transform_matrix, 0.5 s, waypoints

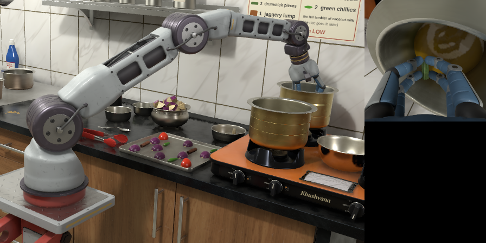R 1029 -449 201, 40 -24 -88, -41 82 -41, 2, tips 18 -11 145, 18 7 145, -18 14 146, -18 -14 146. Camera -476 -845 509, 83 49 -27, 53 -85 6
matrix: -0.819 -0.409 0.403 1.029 -0.526 0.815 -0.242 -0.449 -0.229 -0.410 -0.883 0.201; gripper: 0.002; thumb: 0.018 -0.011 0.145; index: 0.018 0.007 0.145; middle: -0.018 0.014 0.146; ring: -0.018 -0.014 0.146

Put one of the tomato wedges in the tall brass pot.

matrix: -0.819 -0.409 0.403 1.028 -0.526 0.815 -0.242 -0.449 -0.229 -0.410 -0.883 0.215; gripper: 0.032; thumb: 0.018 -0.024 0.146; index: 0.018 0.024 0.147; middle: -0.018 0.025 0.146; ring: -0.018 -0.024 0.146
